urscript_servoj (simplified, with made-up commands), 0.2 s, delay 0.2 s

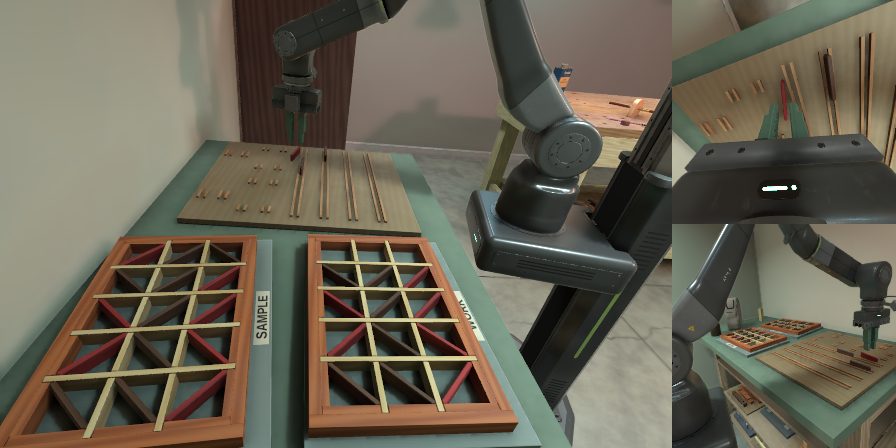R joints -1 46 70 0 64 -88, 642 -57 64, 0 0 -100, -100 1 0, 16. Torso joints 438. Camera 388 796 368, 13 -84 -53, -98 -20 8
servoj([-0.0154, 0.8105, 1.2158, -0.0018, 1.1105, -1.5410])
rq_move(219)
set_torso([0.438])

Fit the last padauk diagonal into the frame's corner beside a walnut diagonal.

servoj([-0.0152, 0.8362, 1.2305, -0.0018, 1.0702, -1.5412])
